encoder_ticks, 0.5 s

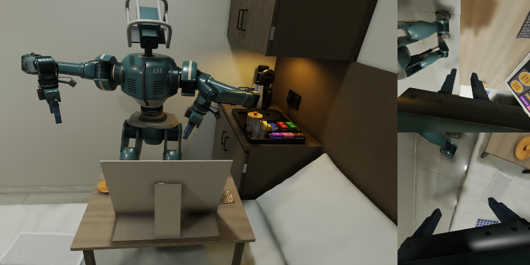R joints 114 75 -98 120 -77 100 -82, 361 -328 1057, 0 0 -100, 79 61 0, 110. L joints 66 68 -55 121 -75 88 140, 369 222 1014, -2 -39 -92, 100 -3 -1, 34. Torso joints 394. Base. Camera 1298 257 1494, -89 2 -45, -1 100 7
3349,2904,931,3412,1173,3188,1113,110,2795,2827,1428,3426,1192,3053,3643,34,394,0,0,2048

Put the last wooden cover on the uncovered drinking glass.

3348,2904,931,3412,1173,3188,1112,110,2837,2488,1328,3247,1029,3045,3739,34,394,0,0,2048
